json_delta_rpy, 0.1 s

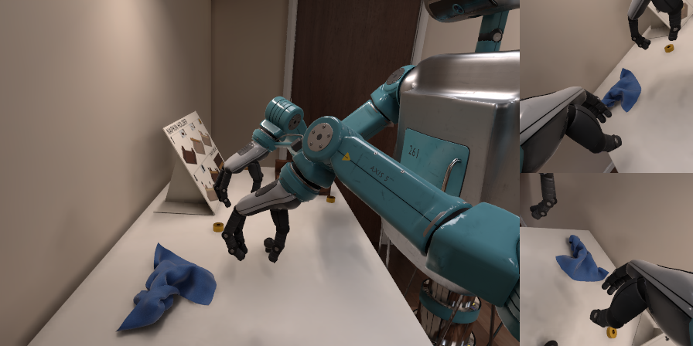R 498 -119 144, -1 0 -100, 98 18 -1, 43, tips 15 18 124, 21 76 125, 4 76 125. L 484 110 144, 0 0 -100, -94 35 0, 37, tips 15 -21 125, 21 -73 126, 4 -73 125. Base. Camera 557 590 436, -14 -94 -30, -99 13 4

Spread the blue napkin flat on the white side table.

{"right": {"position": {"x": 17.3, "y": 2.7, "z": -4.7}, "grip": 0.46}, "left": {"position": {"x": 8.9, "y": -8.4, "z": -4.2}, "rotation": {"roll": 0.1, "pitch": 0.0, "yaw": -5.9}}}
